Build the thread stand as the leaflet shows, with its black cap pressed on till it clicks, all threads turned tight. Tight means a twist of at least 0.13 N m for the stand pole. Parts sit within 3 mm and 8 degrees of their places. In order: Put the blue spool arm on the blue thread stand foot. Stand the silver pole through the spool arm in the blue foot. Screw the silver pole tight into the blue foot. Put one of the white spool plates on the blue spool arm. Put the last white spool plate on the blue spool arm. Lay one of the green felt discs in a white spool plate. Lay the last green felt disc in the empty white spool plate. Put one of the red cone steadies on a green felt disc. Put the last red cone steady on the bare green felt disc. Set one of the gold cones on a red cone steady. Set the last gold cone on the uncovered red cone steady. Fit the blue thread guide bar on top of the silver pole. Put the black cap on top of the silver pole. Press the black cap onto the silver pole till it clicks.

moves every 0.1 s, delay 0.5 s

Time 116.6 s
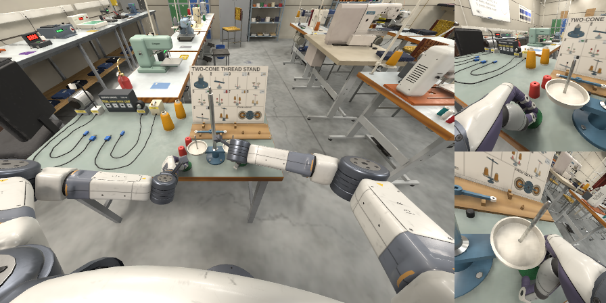C548 R518638361489599508561500579033t516514609i515579610m506543570r490541563l478539556e583582302 L454633354538576554570515430000t515458624i524449626m506450625r490459560l479459555e379572296

hold
hold
hold
hold
hold
hold
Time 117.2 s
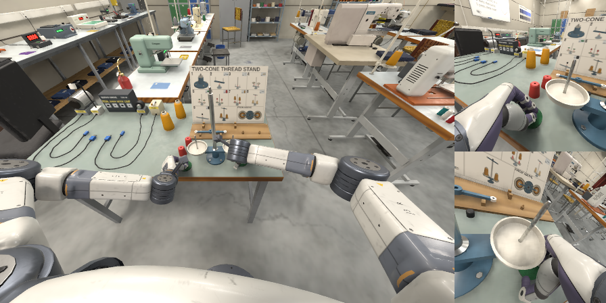C548 R518638361489599508561500579033t516514609i515579610m506543570r490541563l478539556e583582302 L454633354538576554570515430000t515458624i524449626m506450625r490459560l479459555e379572296

hold
hold
hold
hold
hold
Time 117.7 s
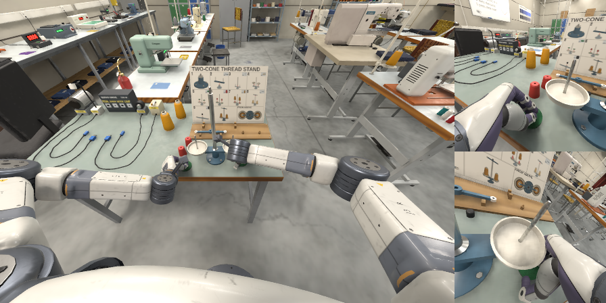C548 R518638361489599508561500579033t516514609i515579610m506543570r490541563l478539556e583582302 L454633354538576554570515430000t515458624i524449626m506450625r490459560l479459555e379572296

hold
hold
hold
hold
hold
hold
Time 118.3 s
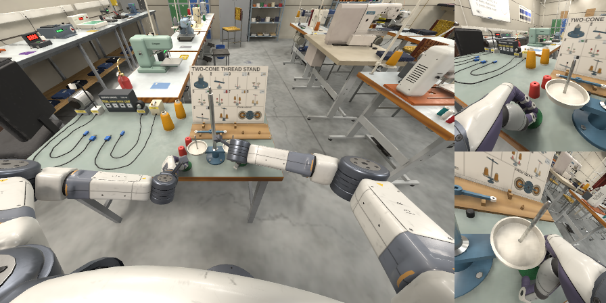C548 R518638361489599508561500579033t516514609i515579610m506543570r490541563l478539556e583582302 L454633354538576554570515430000t515458624i524449626m506450625r490459560l479459555e379572296

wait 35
Rt498503501i501496499r500500499
hold
hold
hold
hold
hold
hold
hold
hold
hold
R501499500 L500495501
R502492500 L500488501i500501499
R508482500500498500500 L498485501496497503500t500504501i501494501m500494501r500500502l500501501
R516474500500495500500t500504499i500496499l501501499 L496486500491495505500t500517501i502482501m501480501r500501503l500500502
R524471501500490500500t500505499m500500499r500500499 L496488499487494507500t500526500i501476500m501473500r500502503l500500502
R526471502500485500500t501506499i501495499m500501498 L494490499484493508500t500522500i500478499m500478500r500501503l500500502e508488514
R516465503500483500500t501507499i501494499r500501498l500500499 L493489500483492508500i498487499e510487516
R500460503500482500500i501493498m500500498 L493488500483492508500l500500502e511488516
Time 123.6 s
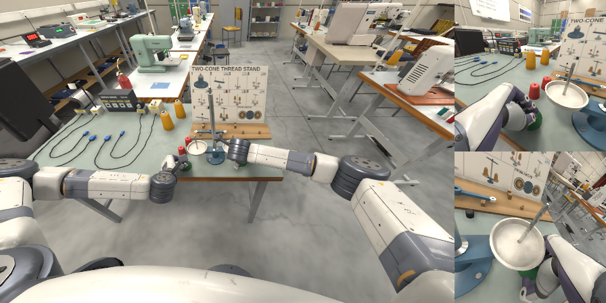C548 R518636360489599508561500580032t514514610i516578609m506543570r490541562l478539556e585580302 L454630354537576553570515430000t515458624i524449625m506450625r490459560l479459555e378571295

R485458503500482500500t501508498m500500498l500501498 L493488500483493508500i499499500r500499502l501501502
R476460504500483500500 L493489500483494507500
R470462505500483500500t500510498i501491498m500500498r499500498 L494490500485495506500l500501501
R469467506500484500500 L495492500488496505500
R470483509500486500500t500511498i501490497r500501498l500500499e481495510 L496495501492497503500
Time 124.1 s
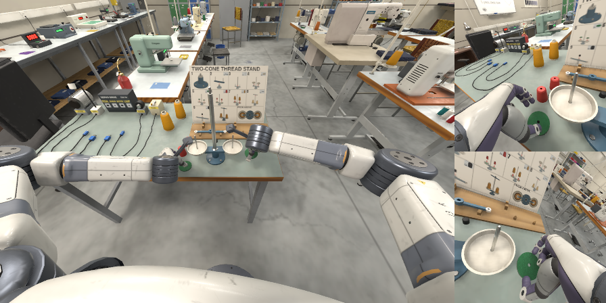C548 R528622361488599505544500590032t515514610i516578610m506544568r490541561l479540555e597572299 L451625353522590538576508436047t515484625i524422625m507422626r490461565l478460557e381566300

R473499511500489500500t501512498i502489497m500501499 L498498501495498502500
R481507510500493501500 L499499501
R490507507500496501500m500501498r500501499l500501499
R496505503
hold
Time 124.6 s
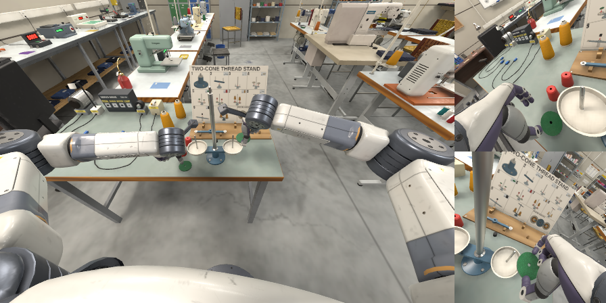C548 R516601363487599502514500599032t515515610i516578610m506544565r490542558l479541553e594560302 L447619352508599513582501443050t515486625i523421625m507421626r490460566l479461560e386562306

hold
hold
hold
R500500500
hold
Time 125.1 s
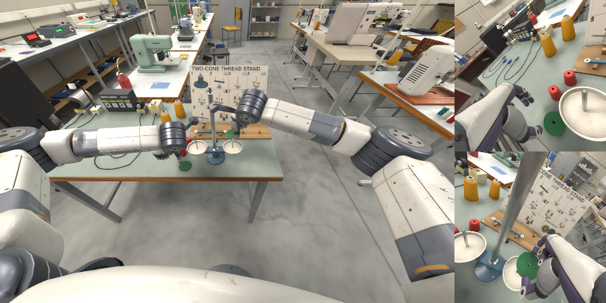C548 R507602367487599500501500600032t516515610i516578610m506545563r490543557l478542552e588562305 L446619352506599509583500444050t515486625i523421625m507421626r490460566l478461560e387561307

L500500499
L500500498
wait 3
R500498501499500497500
R500497501498500495500
R500501501
R501506500
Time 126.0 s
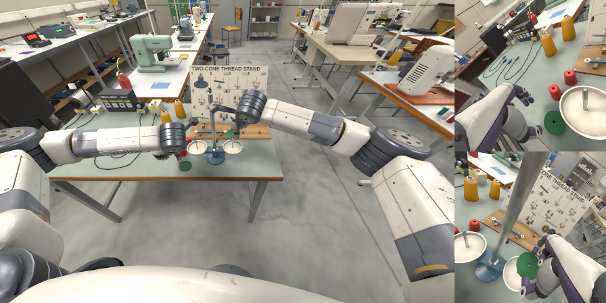C548 R507602368487599500502500600032t516515610i516578610m506545563r490543557l478542551e588562305 L446619351506599509583500444050t515486625i523421625m507421626r490460566l478461560e387561307

R501506500
hold
hold
hold
hold
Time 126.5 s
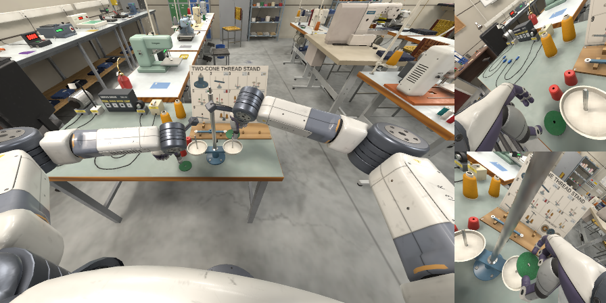C548 R507603368491600498502502600032t516515610i516578610m506545563r490543557l478542551e586561306 L446619351506599509583500444050t515486625i523421625m507421626r490460566l478461560e387561307

R500511500
R500522500
R500530498
R500529497t501509498i501492498r500500499
R501524498t500503499i500497499
R500516499t500499502i500501502r500500501
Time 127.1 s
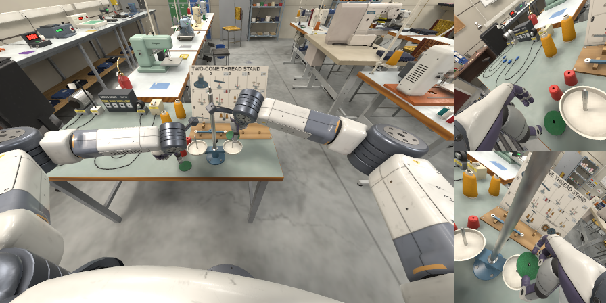C548 R507603368491600498502502600032t516515610i516578610m506545563r490543557l478542551e586562306 L446619351506599509583500444050t515486625i523421625m507421626r490460566l478461560e387561307

R500508499t500497505i500503505r500500501
R500503500t499495507i500504507
Rt500497504i500505506m500499505r500498503l500500502
Rt499497502i499503503m500498507r500499503l501498505
Rt497498501m500499506
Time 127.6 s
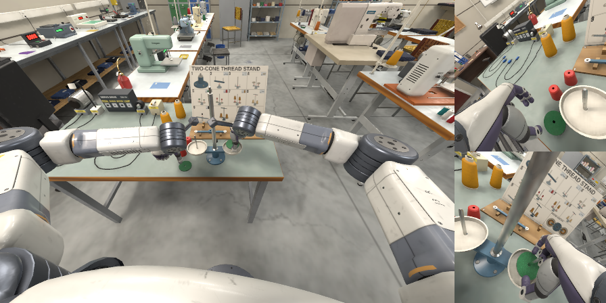C548 R507617367491600498502502600032t516515610i516578610m506545563r490543556l478542551e586568305 L446619351506599509583500444050t515486625i523421625m507421626r490460566l478461560e387561307

R500501500t498497501i499503501m500500503r500500502
Rt499496500
Rt501496500r500500502
Ri500504500r500499502 Lt500501500i500498500m500501499
Rt501496499 Lt500506500i499492501m499511495
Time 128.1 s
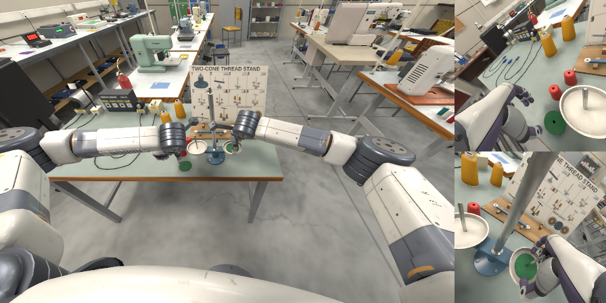C548 R507618367491600498502502600037t515511617i516583618m506543568r490542560l479541555e586568305 L446619351506599509583500444050t515486625i523421625m507421626r490460566l478461560e387561307

Lt500516501i496483501m498526480
Rt500495500i500504501 Lt500522499i494478499m499531462
Lt500519498i493483497m501521458
Rt499496501
Ri499504500 L500500501m501502489
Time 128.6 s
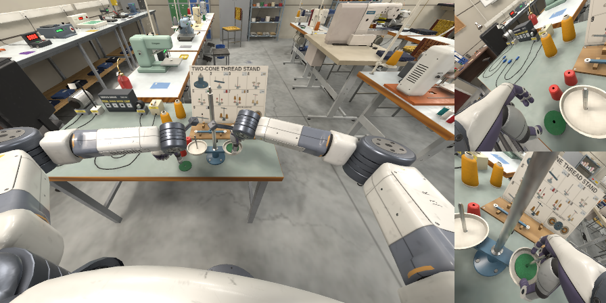C548 R507618367491600498502502600038t515511617i515583618m506544570r490541562l479540556e586568305 L446619351506599509583500444050t515486625i523421625m506421625r490460566l478461560e387561307

Lm500501496
hold
Ri500504500 Lm500500499
hold
R500499500 L501501500t500485501i500511502
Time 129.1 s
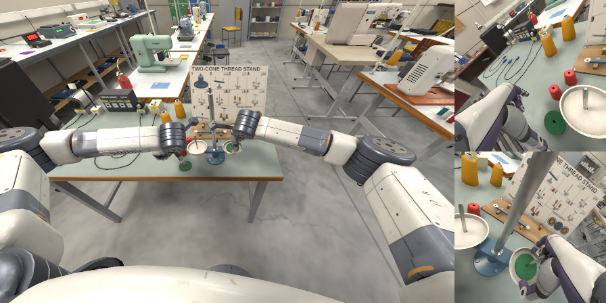C548 R507618367491600498502502600040t516509617i515584619m506544570r490541563l479540556e586568305 L446619351506599509583500444071t515511623i515394624m506456577r490460566l478461560e387561307

R500493500t499497500i500505500 L502503501t500484501
R502483501i500504499 L503506502t500487498i500513500
R505472501t500501500i500499500m500500501r500500501l500499501 L505508502t500493495i500511493
R517472504500500499500i500497500m500500503r500500502l500500502 L506509502t500495493i500507494
R534483509500500498500i500497500l500500502 L507509502t500497495i500503495
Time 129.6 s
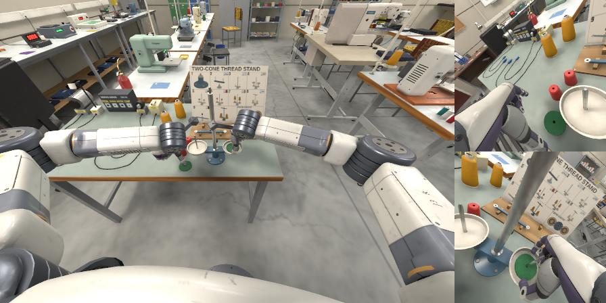C548 R507617367491600498502502600041t515509617i515585618m506544570r490541563l479540556e586568305 L446619352506599509583500444066t515508624i515398625m506457574r490460566l478461560e387561307

R548494513500500497500m500500502r500500502 L507510503499499500500t500496500i500504499m500500499r500500499
R553496514m500500501 L507510504t503501499i500501498m500499500
R552495514501500498500m500500501l500499501 L507509503500500500500t500501498m500500501
R552495514501500497500 L506509502m500500501
R551495513 L506510502t498500499e507502505
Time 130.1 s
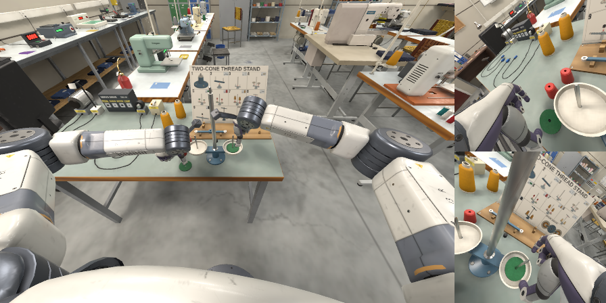C548 R515607369493600498502502600042t515508617i515586618m506544573r490541565l479540558e592562304 L449623353506599509583500444041t515491618i515415619m506457574r490460566l478461560e390564309

R551495514501500498500e522499484 L506510503
R547495513501500498500e518500486 L505510502r500500501
R540496510500500498500 L503511501
R530497508500500498500 L501511501
R518498505 L500510501
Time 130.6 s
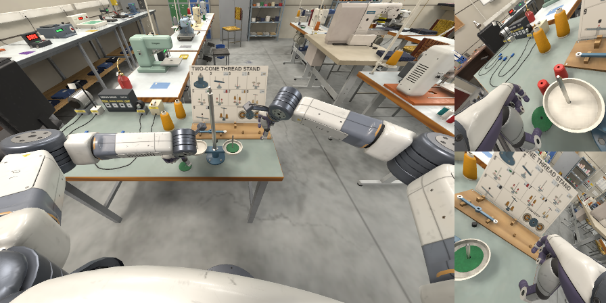C548 R543605376497600499502501600042t515508617i515586618m506544574r491541566l478539559e606559295 L452628354506600508583500445040t515491616i515416618m506456575r491460566l478461560e393566312

R510499503 L500510500
R504499501 L500508500
L500507500
R500500500 L500508500
L500507500
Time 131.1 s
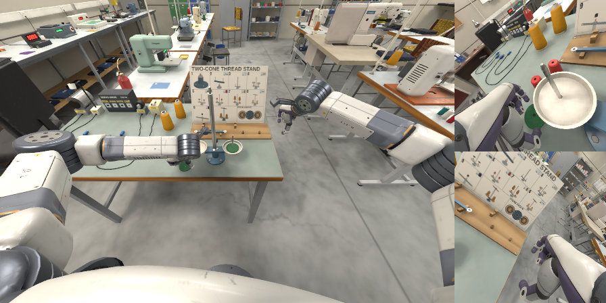C548 R561603380500600500501500600042t515508617i515586618m506544574r491541566l478539559e612559291 L454633355506600508583500445040t515491616i515416618m506456575r491460566l478461560e395568313

hold
hold
hold
Lt501501501
Li500499500
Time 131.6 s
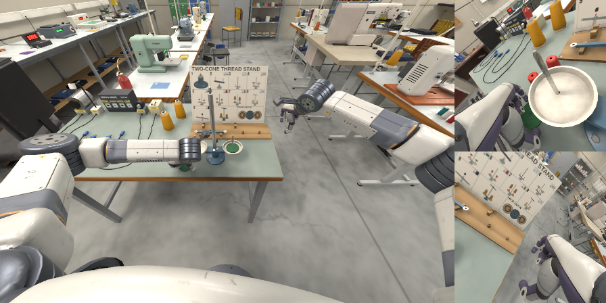C548 R563602381500600500501500600042t515508617i515586618m506544574r491541566l478539559e613558290 L454636355506599509583500445040t515491616i515416618m506456575r491460566l478461560e396570313

hold
R499501502
Lt501502501
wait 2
L499507499t501495493i500505492
L499509499
R500500501 L499509500t501495493i501504493
L499505501t500496496i501504497
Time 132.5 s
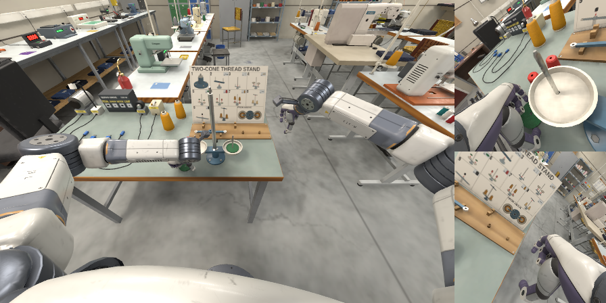C548 R562603381500600500502500600042t515508617i515586618m506544574r491541566l478539559e613559290 L454636355506599508583499445040t515491616i515415617m506456575r491460566l478461560e395570313

Lt499499501i500502500m500500499r500500499
Lt499497503i500505501m500500497r500500498l501500498
Lr500500497
Lm500500497l500500498
Lm500500498r499499498l500499498
R500501501
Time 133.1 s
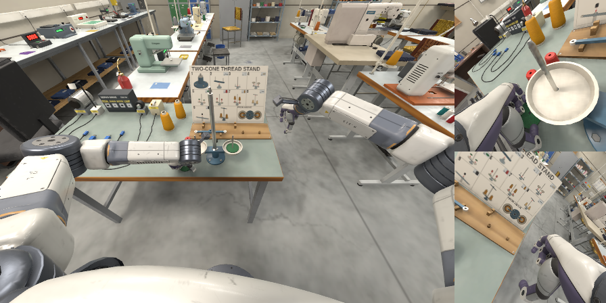C548 R562602381500600500501500600042t515508617i515586618m506544574r491541566l478539559e613558290 L454639355506599508583500445032t516485608i516420608m506456575r491460566l478461560e396571313

hold
hold
L500497499
L499489499
L497477498500503500500e492485498
L495468495500508500500t501495499m500500498r500500499l500500499
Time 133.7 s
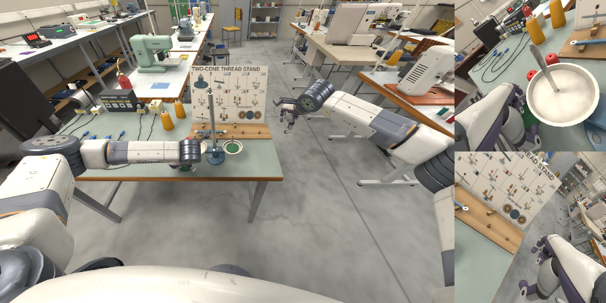C548 R563603381500600500502500600042t515508617i515586618m506544574r491541566l478539559e613559290 L454638355506599509584500445032t515485610i515421610m506456570r490459563l479460556e396571313

L492465493500513500500i501504499r500500498
L491466492500516500500t501494498i501505498m500500498l500500498
L493468495500518500500t501493498m500500498r500499498
L497470500500519500500i500506498r500499498
L503472508500519500500t500492498i501507498m500500498l501499499
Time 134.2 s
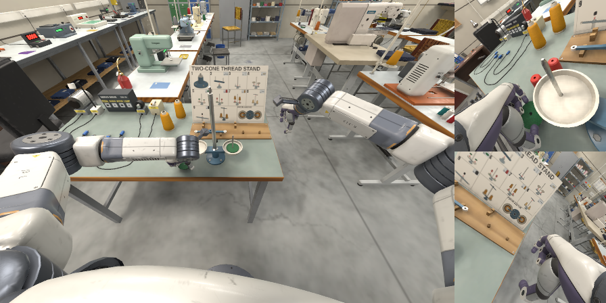C548 R563603381500600500501500600042t515508617i515586618m506544574r491541566l478539559e613558290 L453630354506599508580500441031t515485611i516422610m506456570r490459562l479460556e392566311

L509473514500519500500t500491498i501508498r500499498
L515475519500518500500e500486502
L517477520500518500500t500490498i501510498m500499498l500500499
L515477517500519500500
L512478512500519500500t500488498i502511497m500499498r500500498l500499498
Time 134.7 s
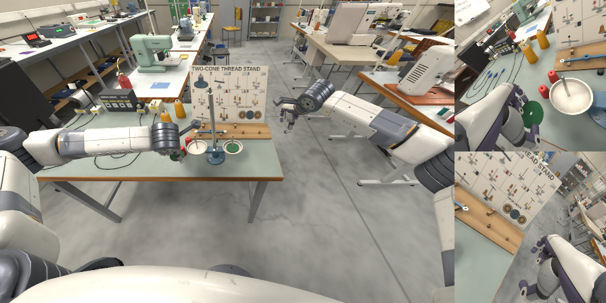C548 R563602381500600500501500600042t515508617i515586618m506544574r491541566l478539559e613558290 L451613353508599506557500418031t516485610i516422609m506456567r490458559l478460554e382557303

L514483513500518499500
L519491517500518499500
L521500514501516500500
L518507508501512500500
L512508503500508500500
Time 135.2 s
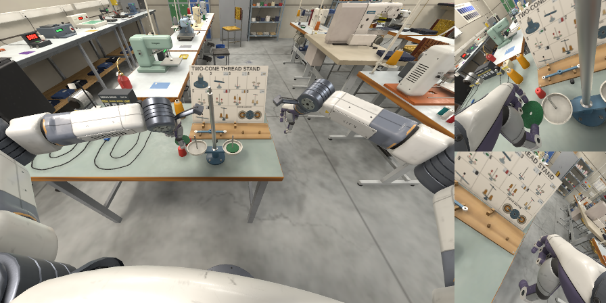C548 R563603381500600500502500600042t515508617i515586618m506544574r491541566l478539559e613558290 L458602361509600502530500405031t516485610i516422610m506455564r490458558l478459553e383552304

L506506502500505500500
L503503501
L502502501500501499500
hold
hold
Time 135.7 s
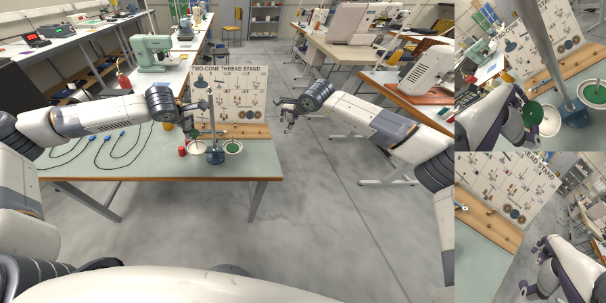C548 R563603381500600500501500600042t515508617i515586618m506544574r491541566l478539559e613558290 L467600367510600500501500400031t516485610i516422610m506455564r490458557l478458551e386552307

hold
L500501500
L500502500
L500504500
L500506500
hold
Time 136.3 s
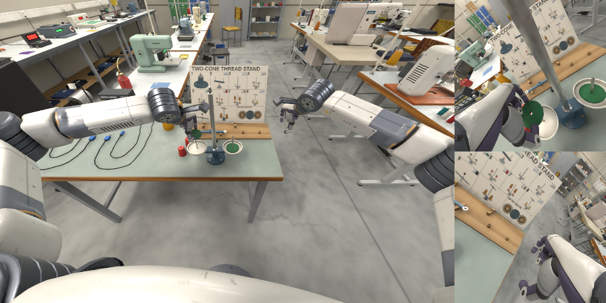C548 R563602381500600500501500600042t515508617i515586618m506544574r491541566l478539559e613558290 L468601367511599500499500400031t516485610i516422610m506455564r490458557l478458551e386553308

L500502500
hold
hold
hold
L500502500
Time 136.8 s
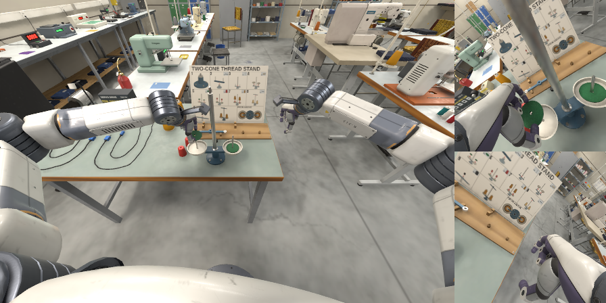C548 R563602381500600500501500600042t515508617i515586618m506544574r491541566l478539559e613558290 L468603367511599500499500400032t516485610i516422610m506455564r490458557l478458551e386554308

L500504501
L500512501
L500520500e500504500
L500527501
L500528501t501491498i501508498m500500499r500499499
L499524501t500497499i500503499m500500499r500500499
L499517500t500501502i500499502m500500501r500501500
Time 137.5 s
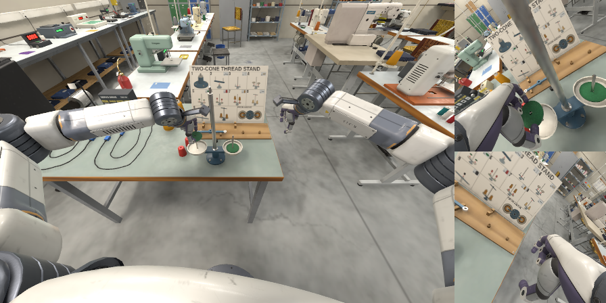C548 R563602381500600500501500600042t515508617i515586618m506544574r491541566l478539559e613558290 L468605367511599500499500400032t516485610i516422610m506455564r490458557l478458551e387555308

L500509500t500502504i500497505m500500501
Lt500504507i500495507
Lt500503504i500495506m500501504r500501504l500500502
Lt499503502i499497503m500501507l501502505
Lt498503501
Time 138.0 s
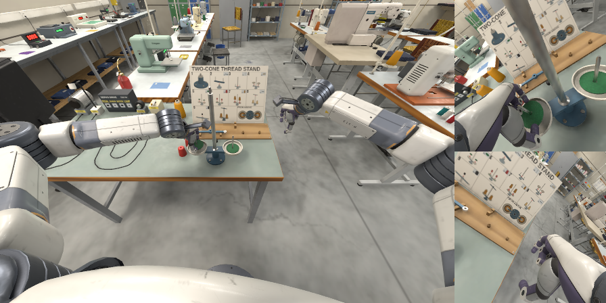C548 R563603381500600500502500600042t515508617i515586618m506544574r491541566l478539559e613559290 L468618367511599500499500400032t516485611i516422610m506455563r490458556l478458551e387559308

L500499500t498504501i499497501r500500502
L500493500t499505500m500500501r500500502
L500485500r500500502l500500501
L500470500t500502500i500499500r500500502
L500459500m500500502r500500502l500500502e498480500
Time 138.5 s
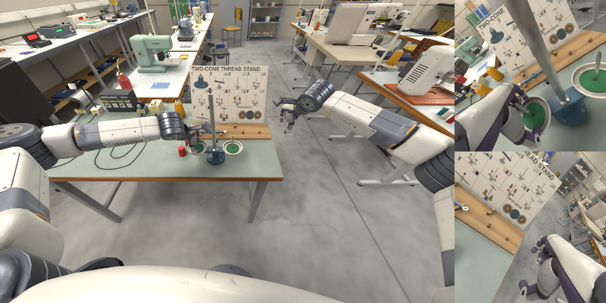C548 R563603381500600500501500600042t515508617i515586618m506544574r491541566l478539559e613559290 L468619368511599500499500400036t516488617i515417618m506456570r490459560l479460555e387559308

L500458500i500500499m500500503r500500502
L500464500r500500502
L500479500r500500502l500501501
L500493500
hold
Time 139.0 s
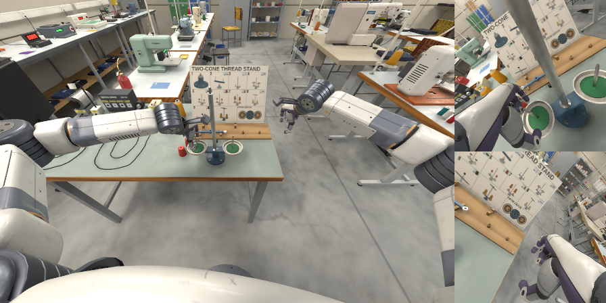C548 R563602381500600500501500600042t515508617i515586618m506544574r491541566l478539559e613558290 L468607367511599500499500400042t515492617i515414619m506456571r490459563l479460557e387554308

Ll500500501
hold
Lt501502502i501497503m500501505
Lt503508505i503490506m499496523
Lt502514506i505486507m499477542
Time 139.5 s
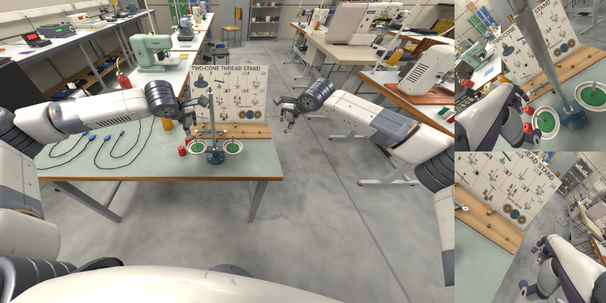C548 R563602381500600500501500600042t515508617i515586618m506544574r491541566l478539559e613558290 L468597367511599500499500400042t514492617i515415618m506456574r490459566l478461559e386550308

Lt498515503i507486503m500445542
Lt500511501i506493501m501445526
Lt500506499i503496499m501465506
Lt500503500m501485500
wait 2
Li501496499
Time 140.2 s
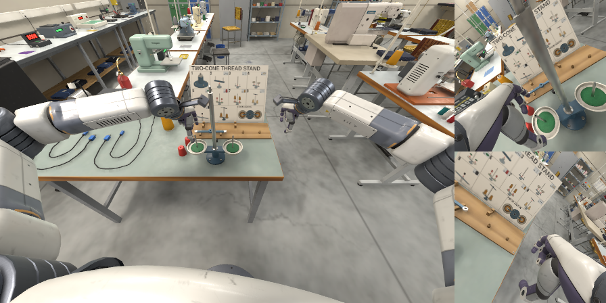C548 R563602381500600500501500600042t515508617i515586618m506544574r491541566l478539559e613558290 L468597367511599500499500400085t515508623i522397625m505419623r490459566l478461560e386550308

hold
L500501501500502501500t500485502i501507500m500509500
L498503504500505502500t500483502i500511501m500512500
L495506507500509502500t500485501i500511500m500512500
L493509510501513503500t500489500i500509500m500512500
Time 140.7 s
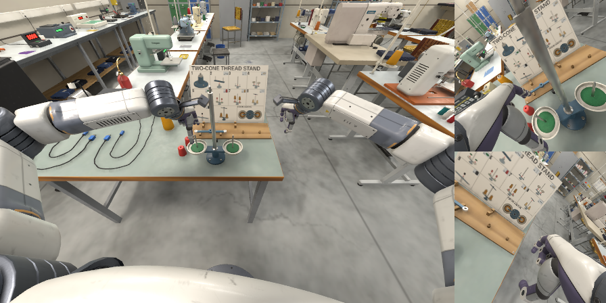C548 R563602381500600500501500600042t515508617i515586618m506544574r491541566l478539559e613558290 L468597367511599500499500400096t515512623i523399626m506394625r490459566l478461560e386550308

L491511512501516504500t500489500i500510500m500512500
L490512513501517505500t500494500i500510500m500512500
L489512514501517505500t500496500i500510500m500506500
L490511514502517504500t500497500i500504500m500505500
L490511513502517504500i500503500m500504500
